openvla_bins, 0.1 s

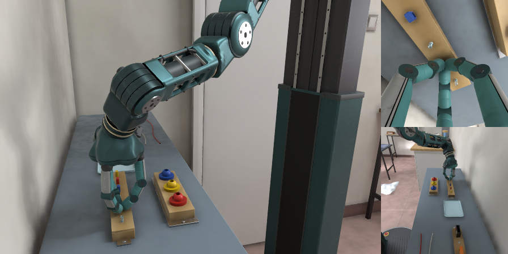R -137 148 594, -1 96 28, 72 20 -67, 2, tips 0 -8 153, 8 5 152, -8 5 153. Camera 347, 1 -96 -28

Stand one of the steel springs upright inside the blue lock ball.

128 125 127 128 128 128 0 128 128 128 128 128 128 128 128 128
